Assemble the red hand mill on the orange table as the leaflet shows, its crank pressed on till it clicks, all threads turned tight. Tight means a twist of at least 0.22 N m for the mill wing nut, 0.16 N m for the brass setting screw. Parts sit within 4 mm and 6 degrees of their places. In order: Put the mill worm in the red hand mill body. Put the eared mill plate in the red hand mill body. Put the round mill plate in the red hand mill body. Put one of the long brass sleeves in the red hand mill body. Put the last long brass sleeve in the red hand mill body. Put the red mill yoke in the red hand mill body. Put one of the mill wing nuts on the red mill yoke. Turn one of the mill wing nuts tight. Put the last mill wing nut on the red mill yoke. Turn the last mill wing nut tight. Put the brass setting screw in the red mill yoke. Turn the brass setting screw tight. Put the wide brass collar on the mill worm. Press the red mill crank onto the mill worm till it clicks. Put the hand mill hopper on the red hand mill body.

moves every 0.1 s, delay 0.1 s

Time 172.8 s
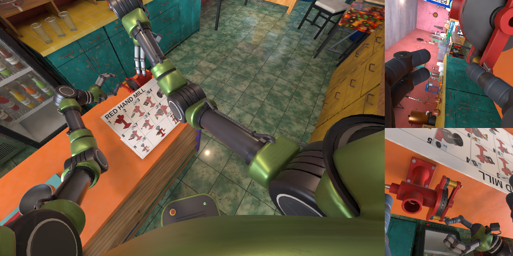C560 R450609400494599489487489401126t500425646i512574647m488574647e497594328 L399643406559500581514598489039t500527645i512471647m488471646e410632288

L492525507499500499500t500503501
L482516514496500495500t500504501
L478505516493500491500t500504500
L486503509491500488500t500503500
L500506499491499487500
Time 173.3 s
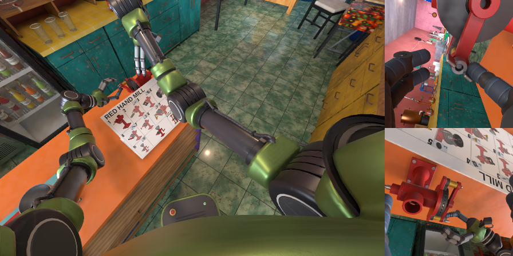C560 R449609400494599489487489401126t500425646i512574647m488574647e497594328 L394651410559500581521597484043t500531646i512471647m488471646e403621295

L512509491490499487500
L517507488491500487500t500499500
L513503490493500491500
Lt500499500
Lt500499500
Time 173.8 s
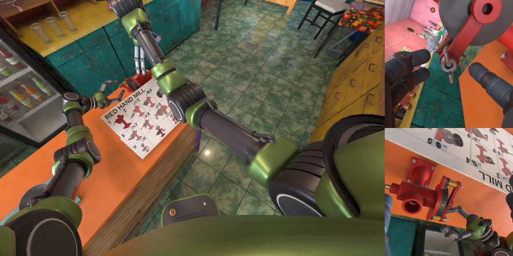C560 R450609400494599489487489401126t500425646i512574647m488574647e497594328 L398654407558500581537589473043t500531646i512471647m488471646e405623294

hold
hold
hold
hold
hold
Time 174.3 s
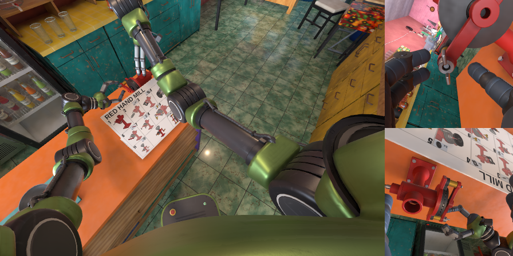C560 R450609400494599489487489401126t500425646i512574647m488574647e497594328 L398654407559501581538588472042t500530646i512471647m488471646e405623294

hold
hold
hold
hold
hold
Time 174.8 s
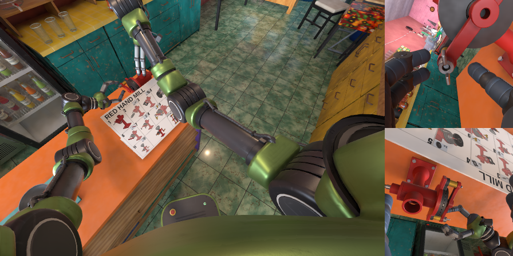C560 R450609400494599489487489401126t500425646i512574647m488574647e497594328 L398654407559501581538588472042t500530646i512471647m488471646e405623294

hold
hold
hold
hold
hold
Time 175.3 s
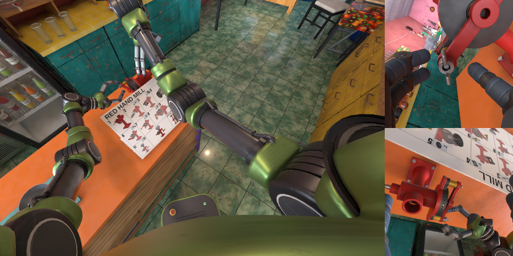C560 R450609400494599489487489401126t500425646i512574647m488574647e497594328 L398654407559501581538588472042t500530646i512471647m488471646e405623294

hold
hold
hold
Lt500495500i500505500m500504501
hold
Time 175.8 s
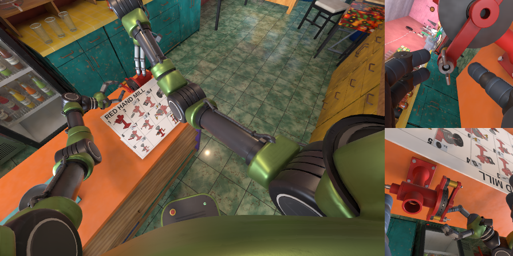C560 R450609400494599489487489401126t500425646i512574647m488574647e497594328 L398654407559501581538588472042t500530646i512471647m488471646e405623294

L503499499t500495500i500505500m500505500
Lt500495500i500505500m500506500
Lt500495500i500505500m500506500
Lt500495500i500505500m500505500
L501498498t500495500i500505500m500506500
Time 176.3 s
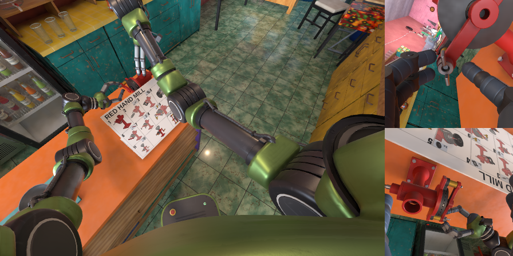C560 R450609400494599489487489401126t500425646i512574647m488574647e497594328 L398654407559501581538588472026t500522646i512479647m488479647e405623294

Lt500495500i500505500m500506500
Lt500495500i500505500m500506500
Lt500495500i500505500m500506500
Lt500495500i500505500m500506500
Lt500495500i500500499m500501500
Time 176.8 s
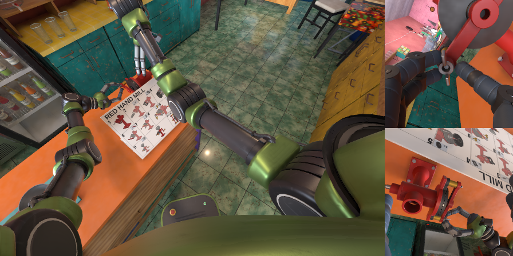C560 R450609400494599489487489401126t500425646i512574647m488574647e497594328 L398654407559501581538588472012t500514646i512485647m488486647e405623294

Lt500498499i500502499m500503499
Lt500481490i500517493m500517492
Lt500466476i500530484m500530483
Lt500460467i500537477m500537476
Lt500462469m500533479
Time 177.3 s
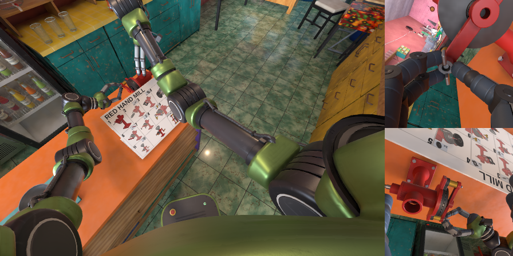C560 R450609400494599489487489402126t500425646i512574647m488574647e497594328 L398654407558501581538588472004t500510644i512487646m488491645e405623294

Lt500464473i500534480m500530482
Li500535479
Lt500463471i500536478m500532481
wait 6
L502497497509501512500
L502498497518501525500
L502498497524501534500
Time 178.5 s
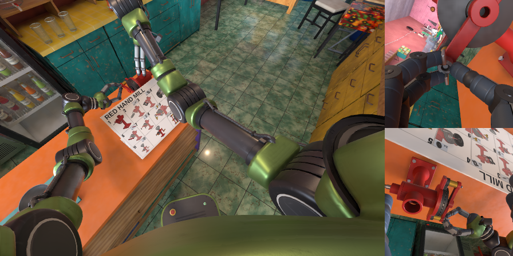C560 R450609399494599489487489402126t500425646i512574647m488574647e497594328 L398654407559500581532592477003t500510643i512487646m488492645e407626292

L502498497526500538500
L502498497527500538500i500537477
L502498497527500539500
L502498497527500539500
L503498496527500539500
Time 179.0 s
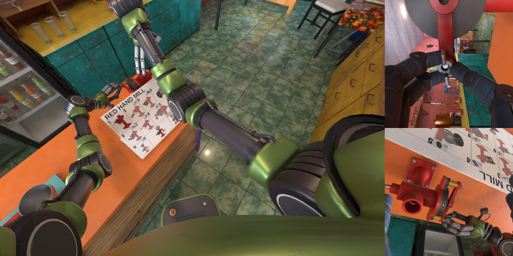C560 R450609399494599489487489402126t500425646i512574647m488574647e497594328 L398654407559500581480597515003t500510643i512487646m488492645e414636284

L503499496527500539500
L503499496527500539500
L503499496527500539500
L503500496526500537500
L503500496518500527500m500529482
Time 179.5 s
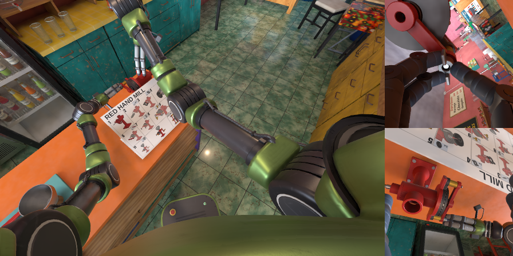C560 R450609399494599489487489402126t500425646i512574647m488574647e497594328 L397654408559500581435559548003t500510643i512487646m488493645e419642277

hold
hold
hold
hold
hold
L503501496507500510500
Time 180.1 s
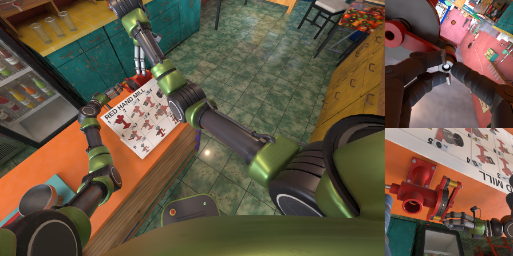C560 R450609400494599489487489401126t500425646i512574647m488574647e497594328 L397653408559500581426542553003t500510643i512487646m488494645e420642277

L503501496513500519500
L503501496517500525500
L503500495516500525500
L503500495511499518500
Li500538476m500526483
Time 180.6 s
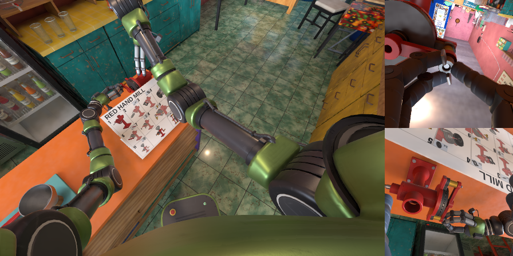C560 R450609400494599489487489401126t500425646i512574647m488574647e497594328 L397653408559500581420511559003t500511644i512487646m488495645e420643276

hold
L503500496501500503500
hold
hold
hold
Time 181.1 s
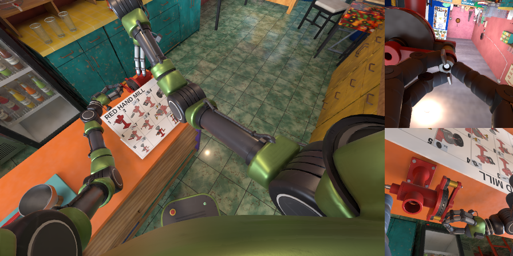C560 R449609400494599489487489401126t500425646i512574647m488574647e497594328 L397653408558501581419505558003t500511644i512487646m488495645e421643276

Lt500478488i500521490m500514493
Lt500501500i500501500m500501500
Lt500501500i500499500m500499500
Lt500501500i500497500m500497500
L502501497t500501499i500496500m500495500
Lt500507500i500492500m500486501
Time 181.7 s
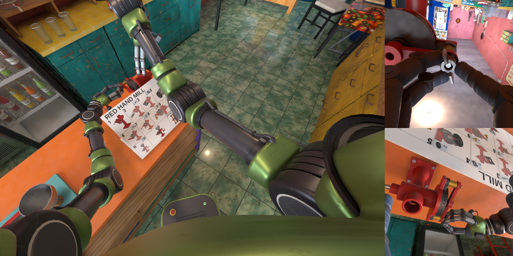C560 R449609400494599489487489401126t500425646i512574647m488574647e497594328 L397653408558501581419504558009t500515645i512485646m488493645e421643276

Lt500510500m500483501
Lt500510501i500495500m500486501
Lt500503501m500494501
hold
Li500499500
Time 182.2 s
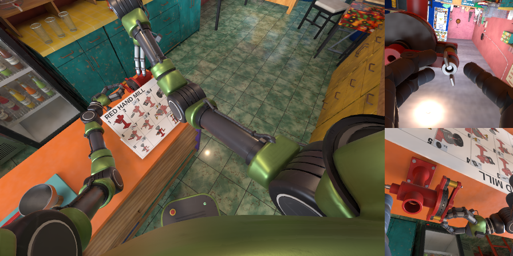C560 R449609400494599489487489401126t500425646i512574647m488574647e497594328 L398654407558501581419504558031t500525645i512478646m488476647e421644275

hold
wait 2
L500499500494501498500t500496500i500504500m500504500
L500499501488502496500t500495500m500505500
L499498501482503494500t500495500i500505500m500505500
L499498501480503494500t500495500i500505500m500505500
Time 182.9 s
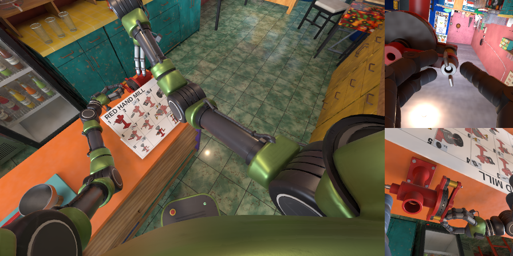C560 R449609400494599489487489401126t500425646i512574647m488574647e497594328 L397654408561508579421514559022t500520645i512481646m488481647e420643277

L498498500479502494500t500495500i500505500m500505500
L498497501479502494500t500495500i500505500m500505500
L499498500485501496500t500495500i500505500m500505500
Lt500495500i500505500m500501500
Lt500495500i500505500
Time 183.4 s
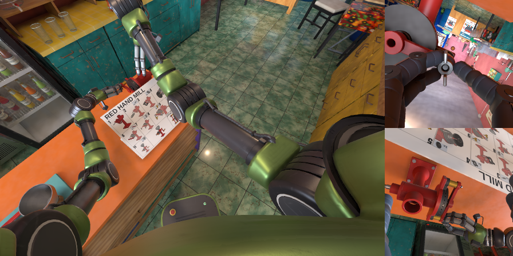C560 R449609400494599489487489401126t500425646i512574647m488574647e497594328 L396654408564522574424534555011t500513646i512486647m488484647e417639281

Lt500492496i500507497m500509496
Lt500475485i500521489m500524489
Lt500463471i500533480m500535480
L501499499t500461468i500536478m500537478
Li500536477
L503500499504500507500t500468474i500535477
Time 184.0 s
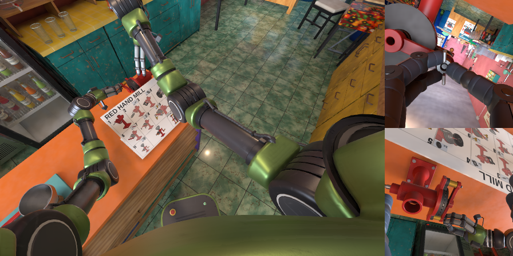C560 R449609400494599489487489401126t500425646i512574647m488574647e497594328 L396653408564522574424534555000t500504640i512487647m488486646e417639281

L503499499513500519500
L504498499520501529500
L504498499523501534500
L504498499521500531500
L503499499515500522500
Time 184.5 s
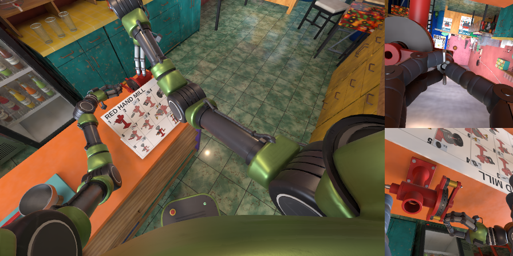C560 R450609400494599489487489401126t500425646i512574647m488574647e497594329 L397653408557524579419498559001t500505641i512487647m488487646e421643276

hold
hold
hold
hold
hold
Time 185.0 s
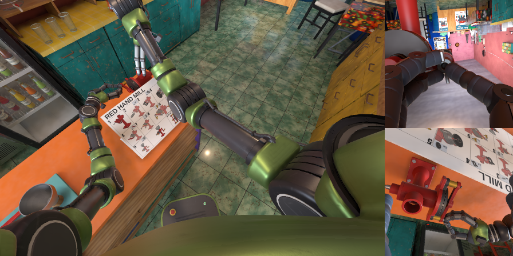C560 R449609400494599489487489401126t500425646i512574647m488574647e497594329 L396653408553523582420482557001t500505641i512485647m488488646e421644276

Lt500474481i500532482m500529483
Lt500493496i500514493m500511494
Lt500515504i500496499m500493500
Lt500521505i500491499m500488500
Lt500524506i500490500m500486501
Lm500491501
Lt500504500i500497500m500495501
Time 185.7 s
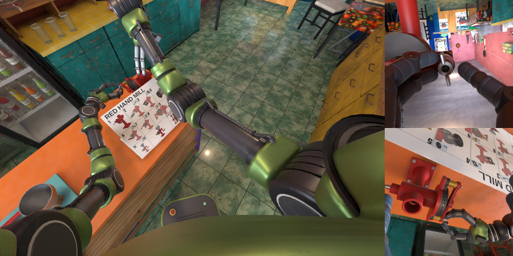C560 R449609400494599489487489401126t500425646i512574647m488574647e497594328 L396653408553524581421481558031t500525646i512477646m488479646e421644275

Lt500498499m500496501
Li500501500
Lt500498500m500497501
Lm500497501
hold
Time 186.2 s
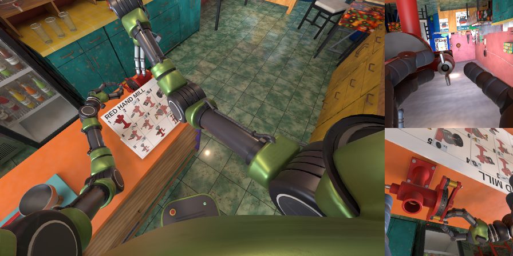C560 R449609400494599489487489401126t500425646i512574647m488574647e497594328 L397653408553524581421481558032t500525645i512476646m488476646e421644275

hold
L501500487501498494500t500502500i500498500m500495501
L500501474501497487500
L499500461503495477500m500498500
L498495455505493470500m500501500
L496491452506492465500
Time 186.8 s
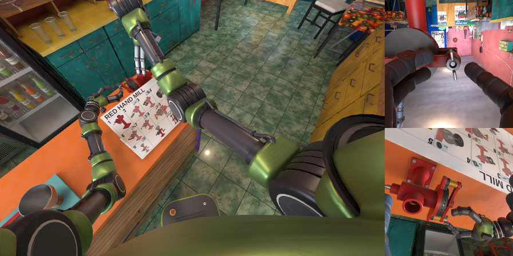C560 R449609400494599489487489402126t500425646i512574647m488574647e497594328 L396653399553513584416494554037t500527645i512474646m488472647e425649265

L493487452507491463500m500502500
L488483453508490463500
L484479453509490463500
L479476452511490463500
L476474451512489463500
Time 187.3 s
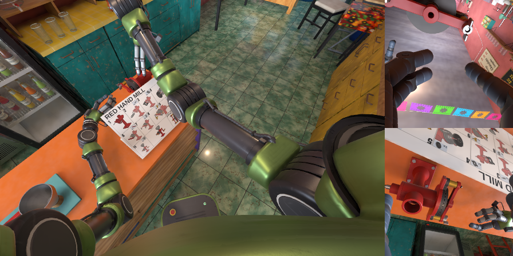C560 R449609400494599489487489401126t500425646i512574647m488574647e497594329 L390646380538479590417535544036t500527645i512474646m488474647e433655248

L472473450513489463500
L469472450514489464500
L466471449515489464500
L463472448516489465500
L461473446517489466500
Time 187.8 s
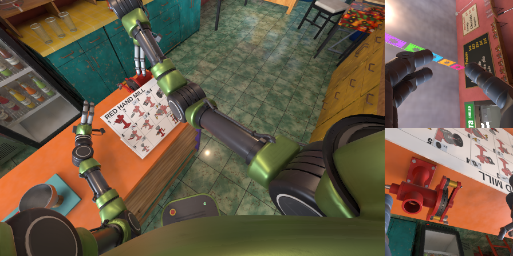C560 R449609400494599489487489401126t500425646i512574647m488574647e497594329 L376635359504450586438567541036t500527645i512474646m488474647e442656236

L459474444518489466500
L458476443519488466500
L457478442520488467500
L457482441520488468500
L457485440521488468500
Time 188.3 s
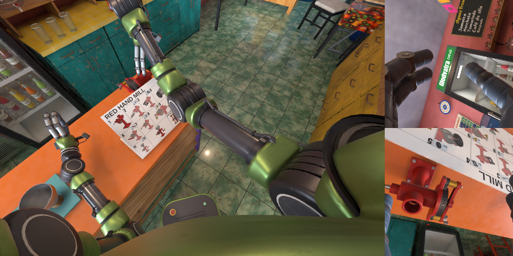C560 R449609400494599489487489401126t500425646i512574647m488574647e497594329 L357624335462438569468579553036t500527645i512474646m488474647e449656230

L458488439522487468500
L458491438522486469500
L459495438523486470500
L460499437523486470500
L461503437524486471500
